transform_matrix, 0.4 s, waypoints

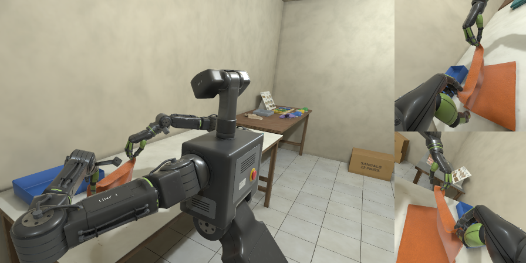R 502 -29 1006, 13 23 -97, 45 85 26, 0, tips 13 47 122, 23 57 126, 3 56 126, -13 49 122, -27 51 109. L 455 209 975, 20 -15 -97, -77 59 -25, 50, tips 15 -15 124, 21 -79 125, 4 -79 125, -13 -80 122, -28 -82 109. Base. Camera -318 694 1438, 53 -81 -27, -83 -56 5
right matrix: -0.881 0.454 0.132 0.502 0.473 0.852 0.225 -0.029 -0.010 0.261 -0.965 1.006; gripper: 0.000; thumb: 0.013 0.047 0.122; index: 0.023 0.057 0.126; middle: 0.003 0.056 0.126; ring: -0.013 0.049 0.122; little: -0.027 0.051 0.109
left matrix: -0.609 -0.767 0.203 0.455 -0.793 0.589 -0.153 0.209 -0.002 -0.254 -0.967 0.975; gripper: 0.050; thumb: 0.015 -0.015 0.124; index: 0.021 -0.079 0.125; middle: 0.004 -0.079 0.125; ring: -0.013 -0.080 0.122; little: -0.028 -0.082 0.109
base: 0.000 0.000 0.000

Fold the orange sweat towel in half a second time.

right matrix: -0.840 0.513 0.179 0.539 0.543 0.798 0.261 -0.028 -0.009 0.316 -0.949 1.026; thumb: 0.019 0.071 0.109; index: 0.020 0.037 0.118; middle: 0.005 0.047 0.121; ring: -0.013 0.050 0.122; little: -0.027 0.052 0.109
left matrix: -0.629 -0.755 0.183 0.491 -0.777 0.613 -0.140 0.211 -0.006 -0.231 -0.973 0.993; middle: 0.004 -0.080 0.125; little: -0.028 -0.081 0.109
